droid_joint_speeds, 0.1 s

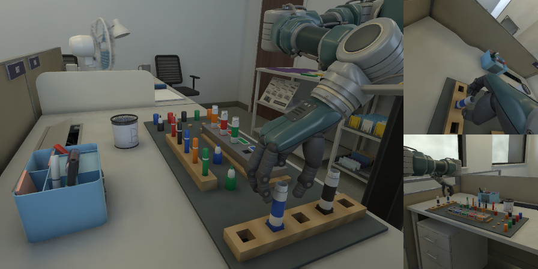R joints 84 -4 -96 71 -131 85 -83, 603 164 97, 0 0 -100, 96 -29 0, 36, tips 15 22 125, 24 72 125, 7 73 125, -10 40 66, -22 39 59. Torso joints 623. Base. Camera 840 393 304, -38 -85 -36, -92 40 3

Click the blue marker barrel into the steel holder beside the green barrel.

[0.00, 0.00, 0.00, 0.00, 0.00, 0.00, 0.00, 0.65, 0.005, 0.040, 0.000, -0.015, -0.030, -0.001, -0.015, -0.029, 0.000, 0.000, 0.000, 0.000, 0.000, 0.000, 0.000, 0.000, 0.000, 0.000, 0.00]
